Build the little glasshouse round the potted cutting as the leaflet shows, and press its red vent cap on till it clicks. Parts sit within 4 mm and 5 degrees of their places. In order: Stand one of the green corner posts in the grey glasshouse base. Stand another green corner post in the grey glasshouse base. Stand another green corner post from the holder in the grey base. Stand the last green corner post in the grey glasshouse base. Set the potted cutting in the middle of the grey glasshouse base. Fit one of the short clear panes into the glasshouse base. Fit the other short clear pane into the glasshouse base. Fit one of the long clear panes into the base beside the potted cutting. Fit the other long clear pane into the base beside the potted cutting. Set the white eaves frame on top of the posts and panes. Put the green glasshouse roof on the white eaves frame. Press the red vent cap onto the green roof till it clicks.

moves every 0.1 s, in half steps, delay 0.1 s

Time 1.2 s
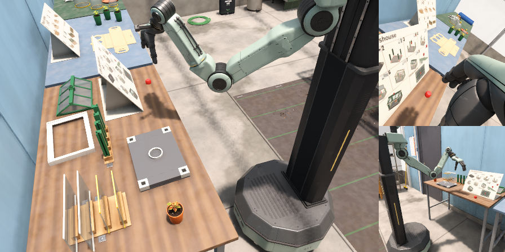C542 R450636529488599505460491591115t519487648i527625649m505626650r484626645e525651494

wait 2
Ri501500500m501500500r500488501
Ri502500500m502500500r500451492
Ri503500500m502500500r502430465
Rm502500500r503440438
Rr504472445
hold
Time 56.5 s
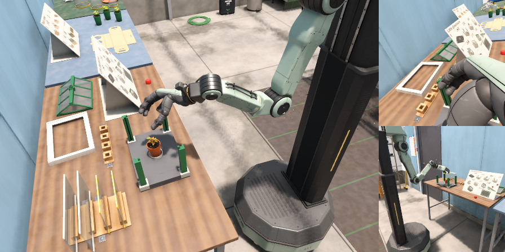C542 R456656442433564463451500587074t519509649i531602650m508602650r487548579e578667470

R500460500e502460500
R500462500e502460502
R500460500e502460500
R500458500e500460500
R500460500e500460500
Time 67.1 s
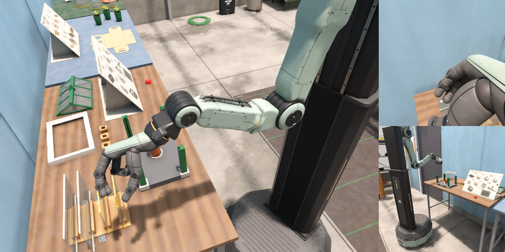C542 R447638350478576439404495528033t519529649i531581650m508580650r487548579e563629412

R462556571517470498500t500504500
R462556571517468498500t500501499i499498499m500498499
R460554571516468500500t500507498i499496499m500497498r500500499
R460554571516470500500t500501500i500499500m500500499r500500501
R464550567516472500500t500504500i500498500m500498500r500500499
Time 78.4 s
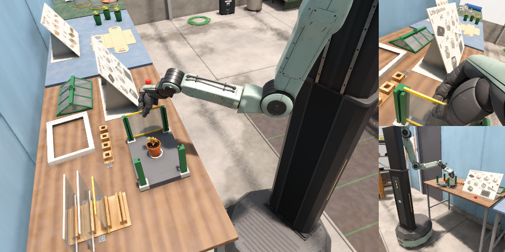C542 R445674470462592491465495594000t520548649i530566649m509565650r487552567e563630425

hold
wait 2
Rt502515495i499494498m498491496
Rt500505499i500498500m499497499
Rt500499500i500501500m501500500
Rm501501500
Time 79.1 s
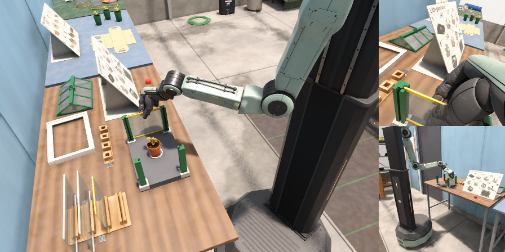C542 R445675470462592491466495594000t520547649i531566650m508565650r487552567e564630425

Rt500500499i500501499
R498502499t500500499i500501500m500501500
Rt500497500i500503500m500503500
Rt500493500i500507500m500508499r500498504
Rt500492500i500508500m499509499r500497507
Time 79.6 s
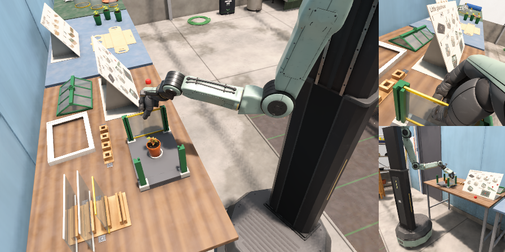C542 R445675470462592491466495594004t520545648i531568650m509567650r487552567e564630425

Rt500495500i500505501m499506500r500497509
Rr500499507
Rr500499505
Rm500499500r500500503
Rr500500502
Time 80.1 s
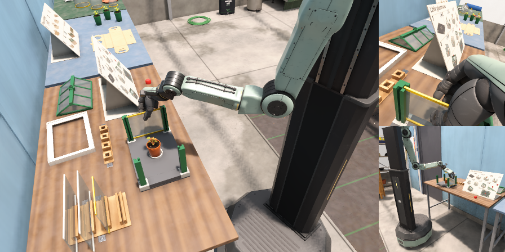C542 R445675470462592491466495594019t520537649i531575650m508575650r487548578e564630425

hold
hold
R500482500
R500462500500498500500
R498448495500492500500
R494444486500486500500
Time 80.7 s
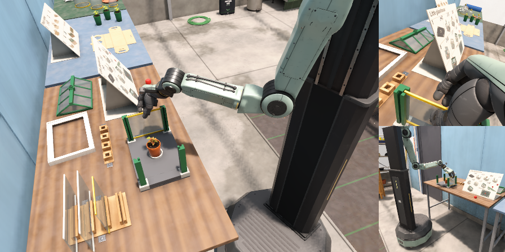C542 R445671470462592491465495594019t520537649i531575650m508575650r487549579e564630425

R487456466500476500500
R477476445498466499500
R473488431498464499500
R472494426499464502500
R470498425499462502500
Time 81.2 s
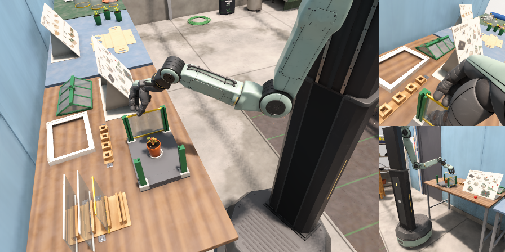C542 R441661458466592481443496582018t520537649i531575650m508575650r487549579e562629425

R470500425498462499500
R468502424498464499500
R469502422499464502500
R469502422499464502500
R471502423497464501500
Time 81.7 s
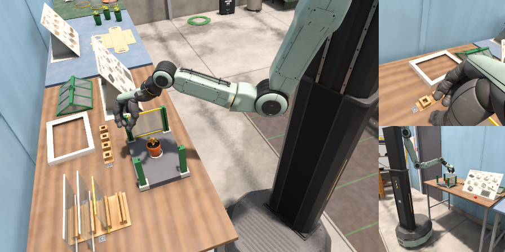C542 R433661437474592471418496557018t520537649i531575650m508575650r487549579e558628424

R471504423498462499500
R468504424498462499500
R469504422497464501500
R471506423497464501500
R471506423498464499500
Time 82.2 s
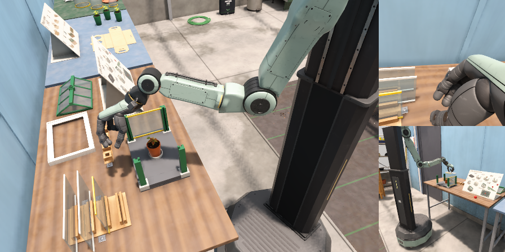C542 R425662415486592463403496525018t520537649i531575650m508575650r487549579e547625424

R469504422498464499500
R470506425500464500500
R472510426500464500500
R473516427497464501500
R478522431497466501500
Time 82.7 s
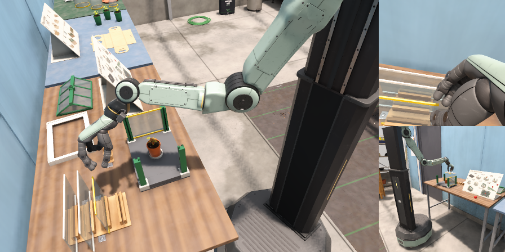C542 R417664393501592460401497490018t520537649i531575650m508575650r487549579e532619421

R486530445498472499500
R494538460500482500500
R502536476500492500500
R505530487
R510520494
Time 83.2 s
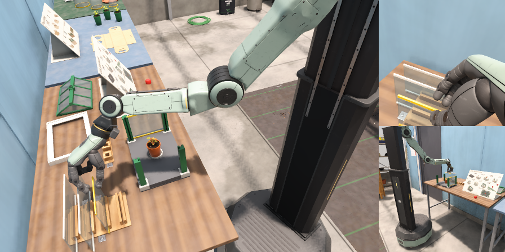C542 R414673380510591461405497468018t520538649i531575650m508575650r487549579e521611418

R513516498
R511514497
R507516495
R504518493
R501516494
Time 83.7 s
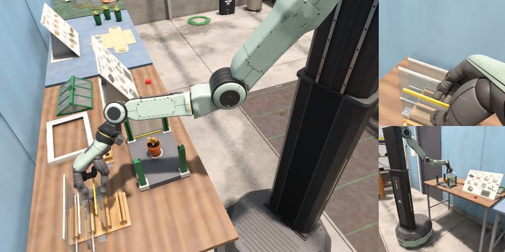C542 R417678378510591461405497469018t520537649i531575650m508575650r487549579e523613418

R500508496
hold
hold
hold
Rt500503500i500495500m500496500
Rt500505500i500493500m500495500
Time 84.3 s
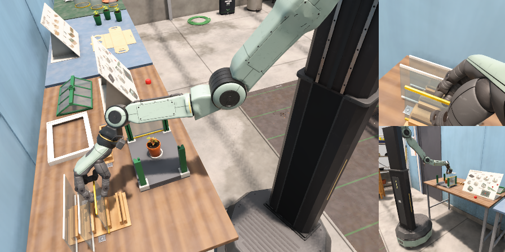C542 R417680377510591461405497469018t520538649i531575650m508574650r487549579e523613417

Ri500493499m500495500
Rt499504500i500493499m500495500
Rt499504500i500494500m500495500
Rt500504500m500495500
Rt500505500i500496500m500495500
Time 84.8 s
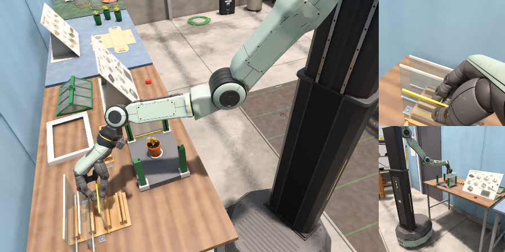C542 R417680377510591461405497469002t519544649i531565651m508566650r487549579e523613417

Rt501507498i499496498m500497498r500500499
R500500500500498500500t501514495i498493497m499495497r500500497
Rt502520492i497491496m499492495r500500496
R500492500i498490496
R502480501t502520493i498488496m499491496r500500497
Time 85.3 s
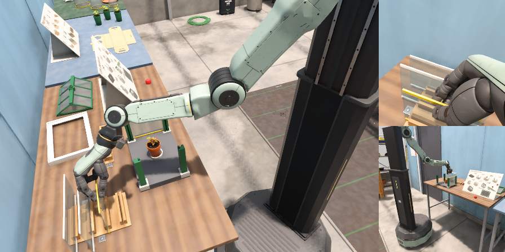C542 R417680377510591461405497468000t519546648i530564650m508564650r487549576e522612417

R502466501r500500497
R500454500r500500497
R500448500r500501497
R500450500r500501497
R500458500
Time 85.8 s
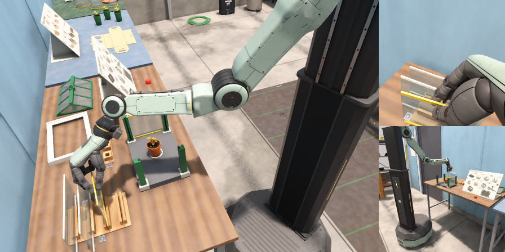C542 R417669378510591461405496468000t519546649i531562650m507564650r487549572e524614418

R500466500t503520492m500491495r500501497
R500478500
R500490500
Rr500501499
hold
